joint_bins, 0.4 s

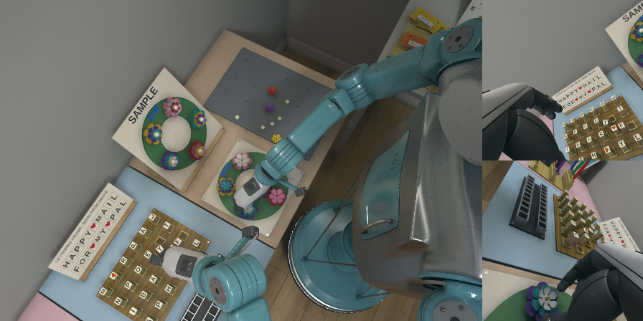R joints 33 13 -61 97 20 -64 19, 407 42 53, 0 0 -100, 71 71 0, 21, tips 15 22 124, 16 72 125, 7 43 73. L joints 64 57 -51 124 52 -90 55, 473 250 303, 0 0 -100, -100 0 0, 96, tips 15 12 123, 21 -106 124, 4 -106 125. Torso joints 390. Base. Camera 344 286 1092, 11 -33 -94, -97 -25 -2

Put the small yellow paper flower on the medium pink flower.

120 183 138 169 156 138 119 57 128 128 128 128 129 128 127 128 129 127 128 128 128 128 129 128 255 128 128 128 128 128 128 128 128 128 129 128 128 128
